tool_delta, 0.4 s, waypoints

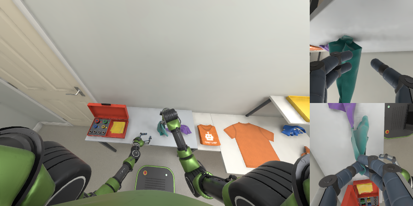R 65 764 374, -15 99 1, -12 -1 -99, 0, tips 0 -4 145, 12 2 147, -12 3 147. L -66 941 312, 59 53 61, -72 1 70, 32, tips 0 25 145, 12 -24 146, -12 -24 146. Base. Camera 1036, 0 81 59, 100 0 0

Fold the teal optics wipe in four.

R467502514500495489500t500522488i500482491m500482490 L512509497500500500501t500500500i500500500m500500500 B500500500
